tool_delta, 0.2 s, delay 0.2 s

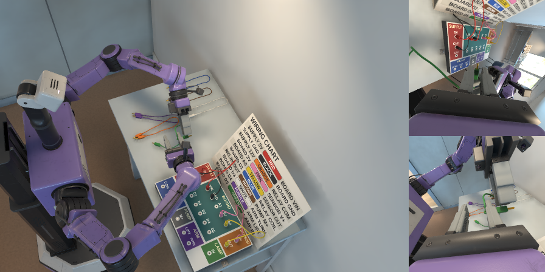R -40 1226 758, -31 25 92, 95 0 32, 40. L 12 1213 784, 24 63 -73, 24 -77 -59, 18. Base. Camera 1454, 5 84 53, 100 -6 0

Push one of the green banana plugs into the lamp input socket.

R500500500 L500501515500500500500 B500500500
